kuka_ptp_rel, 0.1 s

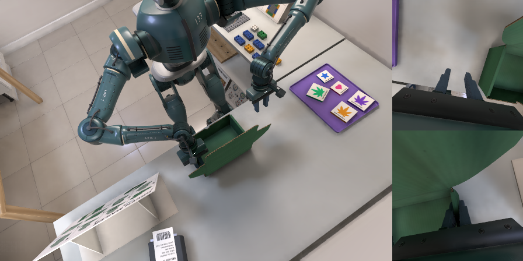R joints 78 52 -98 115 51 -69 72, 483 -205 854, 43 0 -90, -1 -100 0, 9. L joints 110 38 -118 117 87 -67 78, 425 138 923, 17 0 -99, 0 -100 0, 34. Torso joints 380. Base. Camera 777 -252 1765, -44 12 -89, 51 85 -14

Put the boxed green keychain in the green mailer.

R: PTP_REL {A1 -0.10, A2 -1.75, A3 0.24, A4 -0.69, A5 -0.06, A6 -0.80, A7 0.77}
R: GRIP(7.5)
L: PTP_REL {A1 -0.12, A2 1.84, A3 -0.44, A4 0.16, A5 -0.19, A6 0.02, A7 -0.89}
